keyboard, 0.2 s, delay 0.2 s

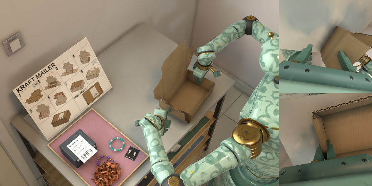R 307 1421 1107, 0 100 0, -58 0 -81, 9. L 124 1373 844, 39 74 54, 16 -64 76, 76. Base. Camera 1463, 0 81 59, 100 0 0

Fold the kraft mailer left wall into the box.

R> x5 L> d17 f2 w29 i4 e5 j3 x8
